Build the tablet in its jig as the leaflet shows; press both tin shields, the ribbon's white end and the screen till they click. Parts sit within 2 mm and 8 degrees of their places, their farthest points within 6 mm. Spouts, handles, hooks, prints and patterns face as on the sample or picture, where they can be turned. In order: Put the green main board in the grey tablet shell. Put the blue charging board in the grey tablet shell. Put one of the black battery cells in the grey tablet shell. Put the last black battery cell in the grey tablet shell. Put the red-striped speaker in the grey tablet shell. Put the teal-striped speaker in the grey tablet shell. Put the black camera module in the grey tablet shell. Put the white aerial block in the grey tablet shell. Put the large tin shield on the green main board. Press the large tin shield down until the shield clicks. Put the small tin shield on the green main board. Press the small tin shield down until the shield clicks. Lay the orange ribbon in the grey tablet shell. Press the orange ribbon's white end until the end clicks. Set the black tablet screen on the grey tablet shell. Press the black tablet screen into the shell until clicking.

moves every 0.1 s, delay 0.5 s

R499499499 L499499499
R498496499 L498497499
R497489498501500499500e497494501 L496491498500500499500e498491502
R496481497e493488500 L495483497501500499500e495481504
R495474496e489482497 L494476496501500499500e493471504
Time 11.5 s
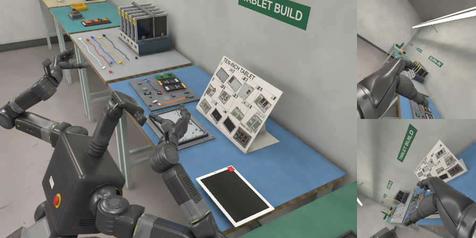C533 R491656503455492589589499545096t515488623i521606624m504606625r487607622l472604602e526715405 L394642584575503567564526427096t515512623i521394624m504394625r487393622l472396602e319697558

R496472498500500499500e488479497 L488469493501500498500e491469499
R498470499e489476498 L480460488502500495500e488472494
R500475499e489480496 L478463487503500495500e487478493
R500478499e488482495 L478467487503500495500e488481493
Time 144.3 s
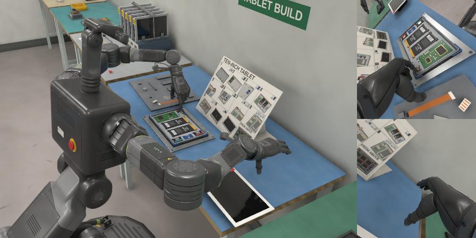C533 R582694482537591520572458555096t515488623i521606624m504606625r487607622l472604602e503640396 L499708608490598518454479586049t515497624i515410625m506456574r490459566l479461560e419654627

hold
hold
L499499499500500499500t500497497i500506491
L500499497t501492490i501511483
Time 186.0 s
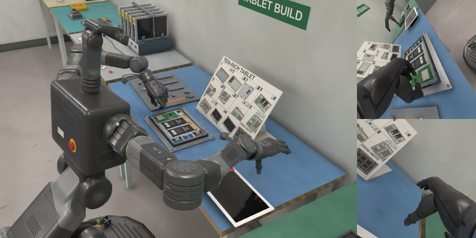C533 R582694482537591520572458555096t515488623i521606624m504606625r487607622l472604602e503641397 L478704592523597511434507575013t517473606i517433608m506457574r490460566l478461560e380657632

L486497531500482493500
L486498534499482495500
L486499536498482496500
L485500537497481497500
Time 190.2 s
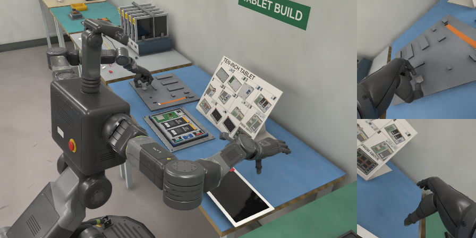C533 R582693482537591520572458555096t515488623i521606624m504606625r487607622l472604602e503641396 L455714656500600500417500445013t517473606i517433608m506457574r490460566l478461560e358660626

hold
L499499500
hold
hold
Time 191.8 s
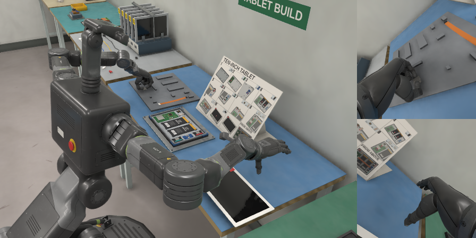C533 R582693482537591520572458555096t515488623i521606624m504606625r487607622l472604602e503641396 L455716656500600500417500445004t517467606i518441608m506457574r490460566l478461560e358660626

Lt500497500
Lt500496500
Lt500496500
Lt500496500
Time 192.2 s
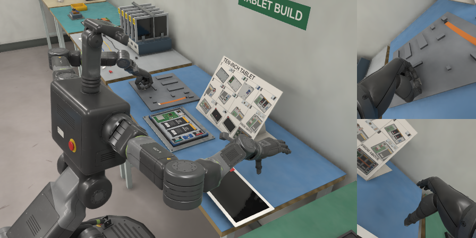C533 R582693482537591520572458555096t515488623i521606624m504606625r487607622l472604602e503641396 L455716656500600500417500445000t517464606i519444608m506456574r490460566l478461560e358660626

Lt500500499i500501500
Lt501499498i501504499m500500497r500500498l500500498
Lr500500497l501500497
Lm500500497
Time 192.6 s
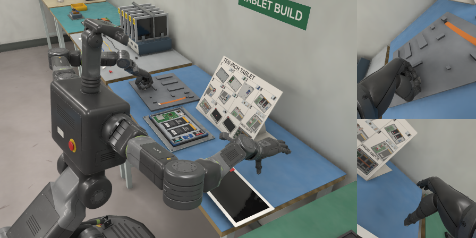C533 R582693482537591520572458555096t515488623i521606624m504606625r487607622l472604602e503641396 L455716656500600500417500445000t517460606i519443607m506456574r490460566l478461560e358660626

Lm500500497r500500497l501499497
Lt500498499m500500497r500500497
Lt500498500m500500497l500500498
Lm500500497r500499497l500500498
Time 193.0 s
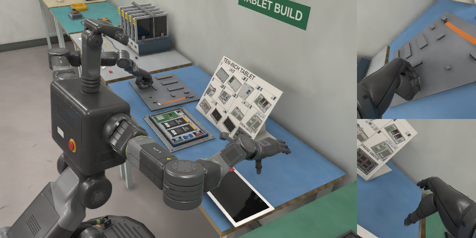C533 R582693482537591520572458555096t515488623i521606624m504606625r487607622l472604602e503641396 L455716656500600500417500445000t518458605i519445607m506456573r490460565l478461559e358660626

Lr500500498
L500496500t500502500i500498500m500501500r500499500l501500500
L500492500t499509502i498492500m500500505r500500502l500500502
L500488500t499514501i498488501m500500506r500501506l501502503
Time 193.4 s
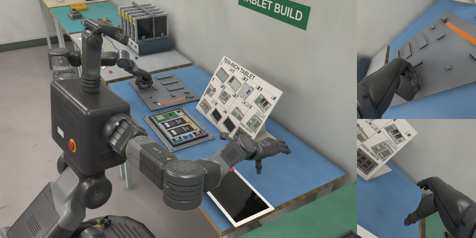C533 R582693482537591520572458555096t515488623i521606624m504606625r487607622l472604602e503641396 L455716656500600500417500445000t518458605i519446607m506456569r490460561l479460555e358660626

L499487500t499513501m500499506r500501505l501502503
L499488500t500508500m500500502r500500504l500501503
L499491500m500500502
hold
Ll500499501
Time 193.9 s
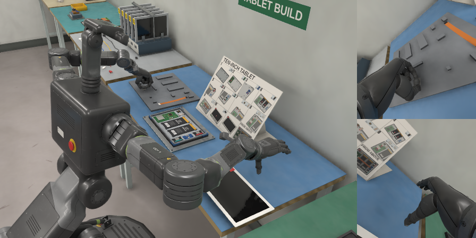C533 R582693482537591520572458555096t515488623i521606624m504606625r487607622l472604602e503641396 L455715656500600500417500445000t518463606i518441607m506457570r490459561l479460555e358660626

L500499500
hold
hold
L499499499500502501500
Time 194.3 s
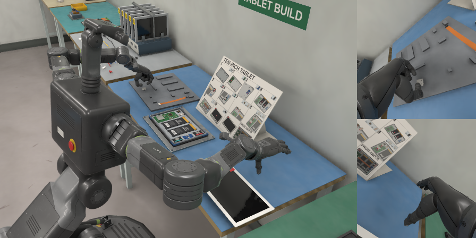C533 R582693482537591520572458555096t515488623i521606624m504606625r487607622l472604602e503641396 L455711656500600500417500445013t517473607i517434608m507457574r490460566l478462559e358659626

L499500499500505500500
L499501500500511500500
L498502501500516500500
L498501500500519500500
L498501500501519500500
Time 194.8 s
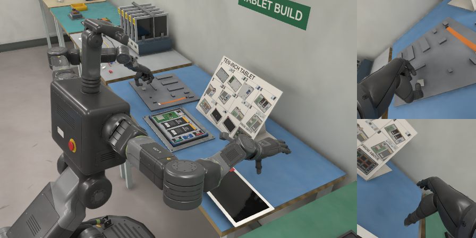C533 R582693482537591520572458555096t515488623i521606624m504606625r487607622l472604602e503641396 L455711656500600500416500445013t517473607i517433608m507457574r490460566l478461560e358659626

L498503500500515500500
L498505500500509500500
L499507500500504500500
L500508499
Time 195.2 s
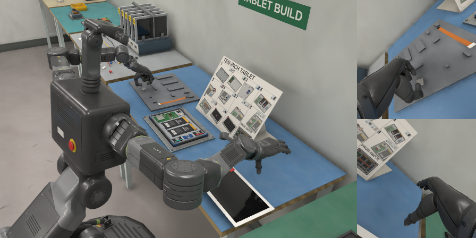C533 R582693482537591520572458555096t515488623i521606624m504606625r487607622l472604602e503641396 L455711656500600500407500463013t517473607i517433608m507457574r490460566l478461560e357660626

L500508499
L499507500
L499505500
L499503500
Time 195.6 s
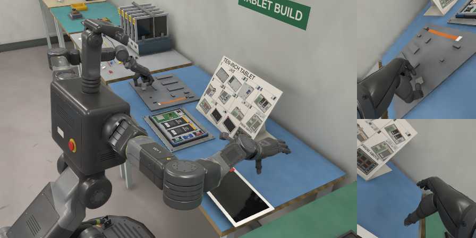C533 R582693482537591520572458555096t515488623i521606624m504606625r487607622l472604602e503641396 L454713656500600500403500477013t517473607i517433608m507457574r490460566l478461560e358660626

L500501500
hold
hold
hold
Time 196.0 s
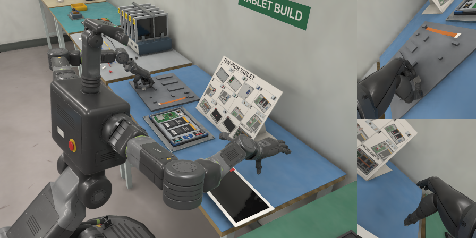C533 R582693482537591520572458555096t515488623i521606624m504606625r487607622l472604602e503641396 L454716656499600500403500477013t517473607i517433608m507457574r490460566l478461560e358661626

Lt500495500i501506500
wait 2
Lt500498500i500506500
Lt500501499i500502499m500500499
Lt501499498i501504497m500500497r500500497l501500498
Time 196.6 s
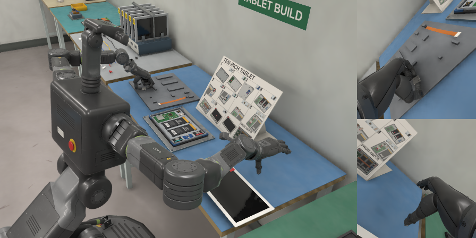C533 R582693482537591520572458555096t515488623i521606624m504606625r487607622l472604602e503641396 L454717656499600500403500477013t517473607i517433608m507457574r490460566l478461560e358661626

hold
Lt501495498i501505498m500500497r500500497l501500497
Lm500500497r500500497
Lm500500497r500500497l500500498
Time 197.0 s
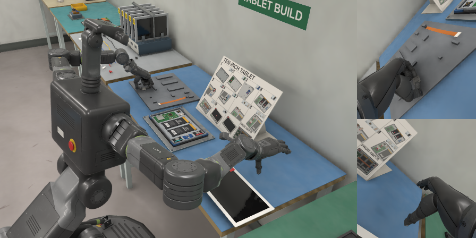C533 R582693482537591520572458555096t515488623i521606624m504606625r487607622l472604602e503641396 L454717656500600500403500477007t517470607i518439609m507457574r490460566l478461560e358661626

Lt499497498m500500497r500500497l500500498
hold
L500498500m500500497r500499498l500499498
L499495500
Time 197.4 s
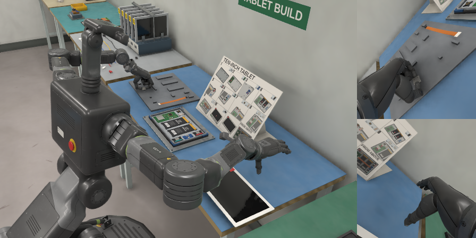C533 R582693482537591520572458555096t515488623i521606624m504606625r487607622l472604602e503641396 L454717656499600500403500477007t518470607i518439608m507456571r490460563l479461557e358661626

L499492500
L500490499
L504487493
L508485485
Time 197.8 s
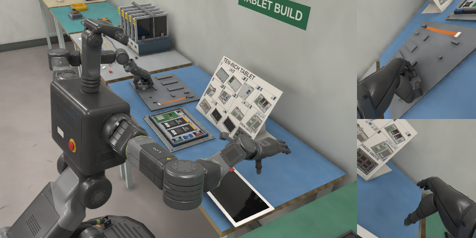C533 R582693482537591520572458555096t515488623i521606624m504606625r487607622l472604602e503641396 L454717656500600500403500477007t518469607i518439609m507456568r490460560l479461555e358661626

L516487471499499500500e507494503
L523493459499498500500
L528497452499497499500
L528500452499497499500
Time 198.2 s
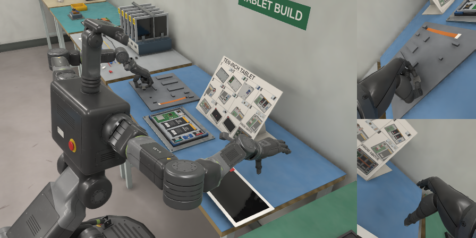C533 R582693482537591520572458555096t515488623i521606624m504606625r487607622l472604602e503641396 L454714656500600500403500477007t518469607i518439609m507456566r490459559l479460553e358661626

L527500452498497499500
L527501452498496500500
L527501451499496500500e534499509
L528501451499495500500e540498508
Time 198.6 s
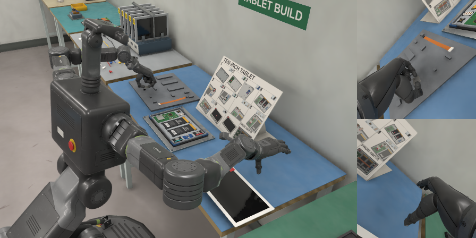C533 R582693482537591520572458555096t515488623i521606624m504606625r487607622l472604602e503641396 L462710643500600500403500475007t518469607i518439609m507456566r490459559l479460553e362659628

L527502452499494499500e544500506
L527502452498493499500
L526504452498492500500
L526504454499491500500
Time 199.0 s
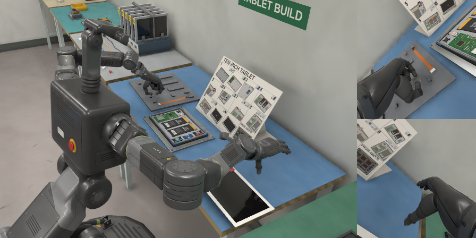C533 R582693482537591520572458555096t515488623i521606624m504606625r487607622l472604602e503641397 L473710624500600498404500471007t518469607i518439609m507456566r490459559l479460553e373660631

L520504464499492500500
L512503477499494500500
L505501491
hold
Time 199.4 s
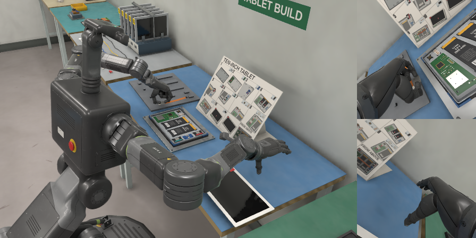C533 R582694482537591520572458555096t515488623i521606624m504606625r487607622l472604602e503641397 L484712604501600496407500463007t518469607i518439609m507456566r490459559l479460553e392661633

L499500500500499499500
L498499500
L498499500500500500500
L499500501
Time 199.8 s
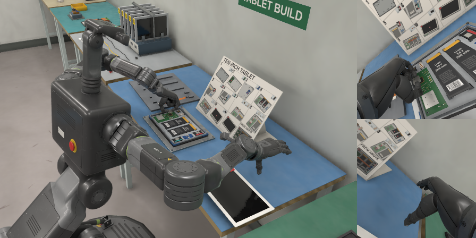C533 R583694482537591520572458555096t515488623i521606624m504606625r487607622l472604602e503641397 L492713591501600495411499454007t518469607i518439609m507456566r490459559l479460553e406663631

L499502501
L499504500e500499500
L499504500
L499503500
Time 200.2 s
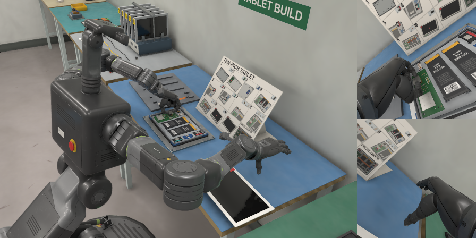C533 R582694482537591520572458555096t515488623i521606624m504606625r487607622l472604602e503641397 L492713591502600495412499453007t518469607i518439609m507456566r490459559l479460553e406663631

L498503500
hold
L499500500
hold
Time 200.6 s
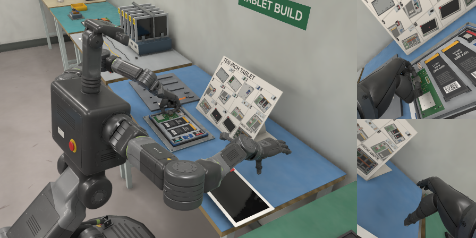C533 R582694482537591520572458555096t515488623i521606624m504606625r487607622l472604602e503641396 L492715591501600495412499453007t518469607i518439609m507456566r490459559l479460553e406663631

hold
Lt500499499i501503499
Lt499500500i500501500
Lt500501500i500499500
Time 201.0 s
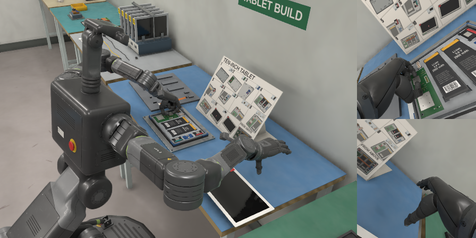C533 R582694482537591520572458555096t515488623i521606624m504606625r487607622l472604602e503641396 L492716591501600495412499453007t518469607i518439609m507456566r490459559l479460553e406663631

Lt500502500i499498500
Lt500503500i499497500
Li499496500m500500504r500500502l500500502
Lt500501500i500497499m500500506l501502503
Lm500500506
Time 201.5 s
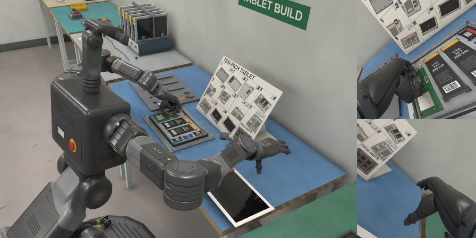C533 R582694482537591520572458555096t515488623i521606624m504606625r487607622l472604602e503641396 L492716591501600495412499453007t517469607i518439609m507456566r490459559l479460553e406663631

L499498500m500500504r500500502l500501503
L499495500m500500503l500500502
L499493500r500500502l500500502
L499493500r499500502l500500502
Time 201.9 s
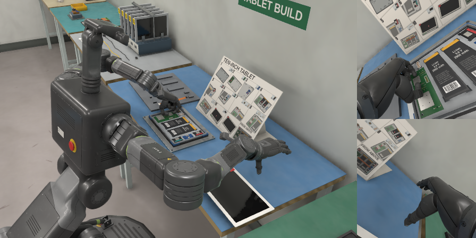C533 R582694482537591520572458555096t515488623i521606624m504606625r487607622l472604602e503641396 L492716591501600495412499453012t517472607i517435609m507457568r490459560l478460554e406663631

L498494500
Lr500500502
L499498501r500500502
hold
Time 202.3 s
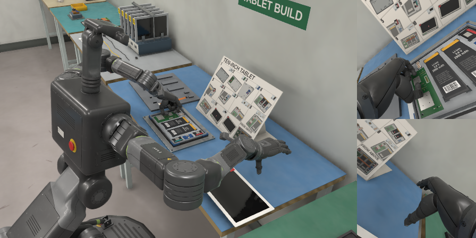C533 R582694482537591520572458555096t515488623i521606624m504606625r487607622l472604602e503641396 L492715591501600495412499453012t517472607i518434608m507457573r491459562l479461558e406663631

Lr500501501
Lt500497500i500503500
L498500501502500500500t500495500i500505500
L497501501503500501500i500505500
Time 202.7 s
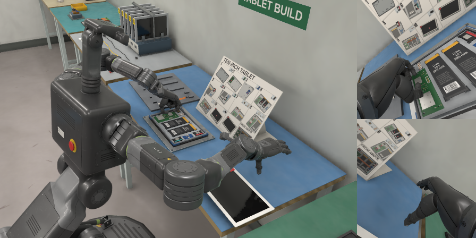C533 R582694482537591520572458555096t515488623i521606624m504606625r487607622l472604602e503641396 L492713591501600495412499453012t517472607i518434608m507457574r490459564l478461559e406662631

L497501502503500501500i501505500
L497501501503500501500t500498500i501505500
L497503501i501505500
L498504500t500498500i500505500
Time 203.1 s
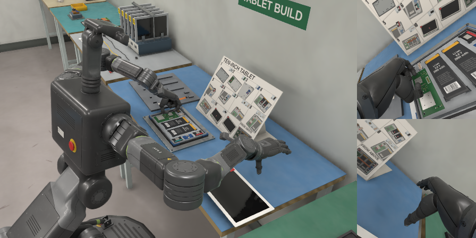C533 R582694482537591520572458555096t515488623i521606624m504606625r487607622l472604602e503641396 L492713591501600496412499453009t517470607i518436608m507457574r490460566l478461559e406662631

L499504500t500497500i500505500
L499503500t500497500i500505500
L499502500t500496499
hold
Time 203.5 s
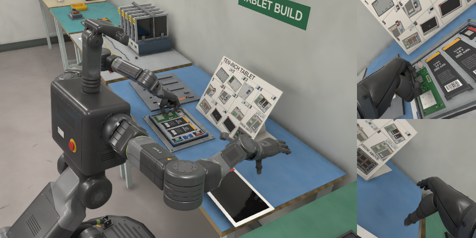C533 R582694482537591520572458555096t515488623i521606624m504606625r487607622l472604602e503641396 L491714592500600500412500453002t517466607i519443608m507457574r490460566l478461559e407662631

Lt500496500
Lt500496500
Lt500496500
L499502500t500499499i500502499
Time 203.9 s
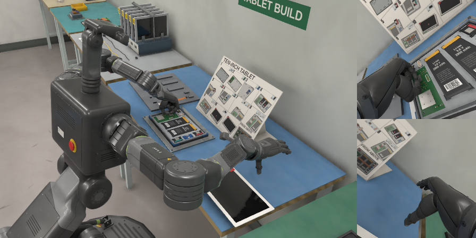C533 R582694482537591520572458555096t515488623i521606624m504606625r487607622l472604602e503641396 L491716592500600500412500453000t518463607i519448608m507457574r490460566l478461559e407663631

L499505500t501497498i501505498m500500499r500500499l501499499
L499508500t501495496i501507496m500500497r500500497l501500497
L498510500t501494497
L498512500m500500497r500500497l501500497
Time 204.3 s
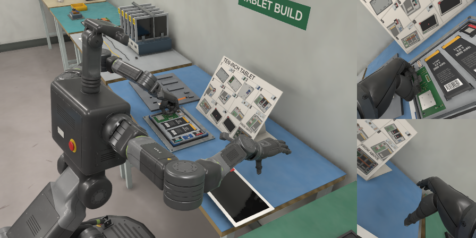C533 R582694482537591520572458555096t515488623i521606624m504606625r487607622l472604602e503641396 L491716592500600500412500453000t517460607i519448608m507457574r490460566l478461559e407663631

L497514499m500500497r500500497l501500497
L497515499m500500497
Lm500500497r500500497l500500498
Lm500500497r500499497l500500498
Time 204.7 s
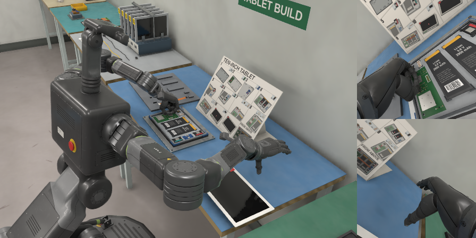C533 R582694482537591520572458555096t515488623i521606624m504606625r487607622l472604602e503641396 L491717592501600500412501453000t518460605i519449606m507457571r490460563l479461557e407664631

hold
Lm500500497r500499498l500499498
L500500501500500500500
L499500500500500502500t500498500i500501500m499500500r500500501l500500501
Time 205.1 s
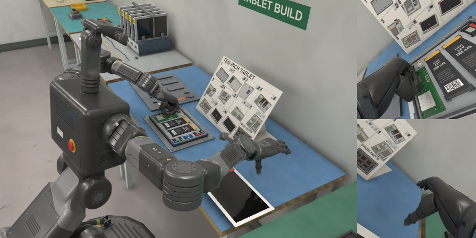C533 R582693482537591520572458555096t515488623i521606624m504606625r487607622l472604602e503641397 L491717592502600501412502453000t518460604i520449605m507456568r490460560l479461554e407664631

L498500499t500506502i499492501m500500502r500501504l500499504
L497495499500501502500t500511501i498485501m500500508r500500508l500501504
L498488499500500501500t500512501i498485502m500500507
L499482501500497500500t500509501l501502503
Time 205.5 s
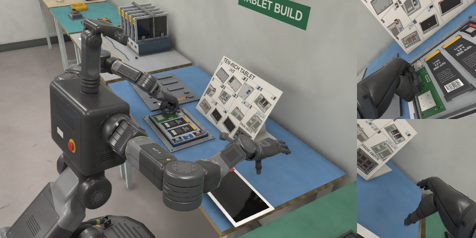C533 R582694482537591520572458555096t515488623i521606624m504606625r487607622l472604602e503641396 L491717592502600500412502453000t518460605i519449606m507456565r490459558l479460552e407664631

L499482501500494500500t500503500i500497500m499500503
L498488502500489500500l500500502
L497494503500483500500i500501500m500500502
L496498504500480500500l500499501e515497496
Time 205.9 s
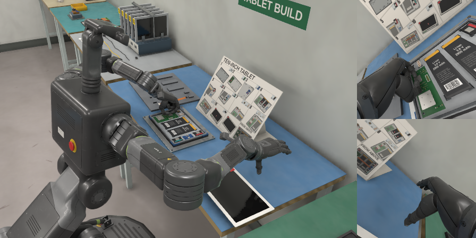C533 R582694482537591520572458555096t515488623i521606624m504606625r487607622l472604602e503641396 L491715592499600500412500453007t517469606i518437607m507457571r491460564l479461556e407663631

L497498505500479500500e515497496
L496499506500480501500l500500501e514498496
L496499506500480501500
L495499507500480501500
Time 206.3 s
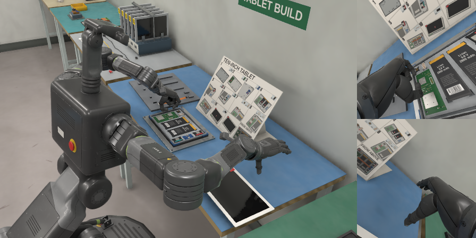C533 R582694482537591520572458555096t515488623i521606624m504606625r487607622l472604602e503641396 L490710593499600500419500441012t518472606i518434608m506457574r491459566l479461558e410661630

L495499507500480500500
L494499507500480501500e512490496
L494500507500480501500e512479495
L494499509500480501500e510474495
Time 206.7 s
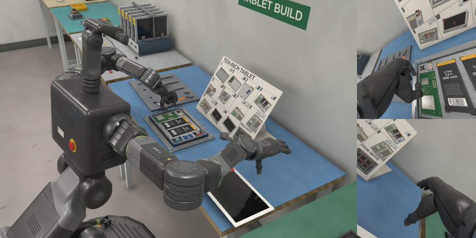C533 R582694482537591520572458555096t515488623i521606624m504606625r487607622l472604602e503641396 L489710595499600500439499420012t518472606i518434608m506457574r491459566l479461559e416660629

L493500510500479501500e509475495
L493500511500479501500e509476494
L493500512500480501500e507475494
L492500513500480501500e507477493
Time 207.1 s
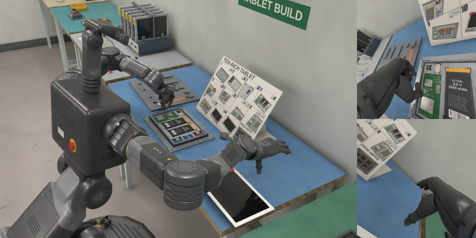C533 R582694482537591520572458555096t515488623i521606624m504606625r487607622l472604602e503641396 L487710597498600499464498407012t518472606i518434608m506457574r491459566l478461559e420657627

L490501513500480502500e506478493
L490502515500480502500e505479493
L490502517500480502500e503485495
L488503518501480502500e500495499
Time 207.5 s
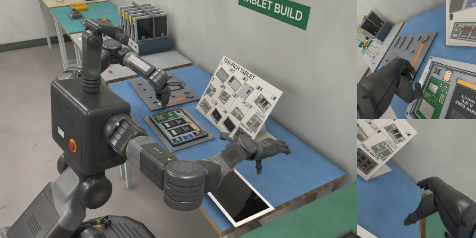C533 R582694482537591520572458555096t515488623i521606624m504606625r487607622l472604602e503641396 L485710602497600498492498400012t518472606i518434608m506457574r491459566l478461559e423647625

L487504519501481502500e499498500
L489505517500485502500e500497499
L492504513500490501500e499495499
L495502507e500497499
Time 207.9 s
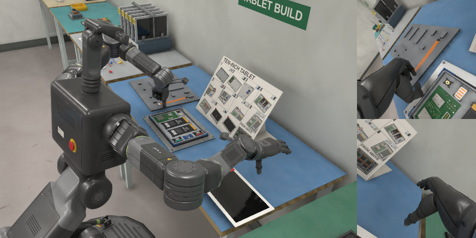C533 R582694482537591520572458555096t515488623i521606624m504606625r487607622l472604602e503641396 L482711607496600498517498401012t518472606i518434608m506457574r491459566l478461559e424640623

Le499498500
L498499500500500500500
hold
L499499500
